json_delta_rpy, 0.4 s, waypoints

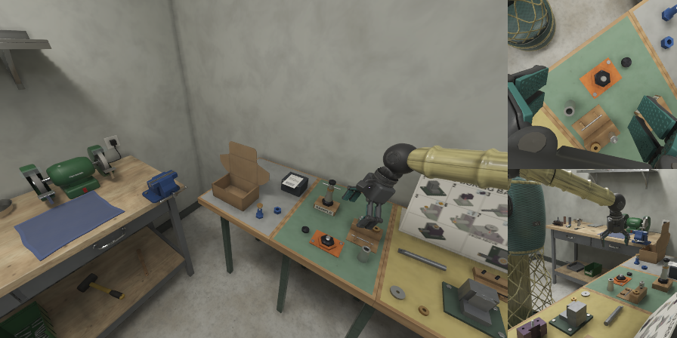R 744 75 233, -12 27 -96, 79 60 7, 112. Camera 123 53 723, 69 51 -52, 59 -81 0

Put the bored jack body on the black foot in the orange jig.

{"arm": {"position": {"x": 37.2, "y": -75.0, "z": 3.5}, "rotation": {"roll": -15.8, "pitch": -6.4, "yaw": 3.5}}}
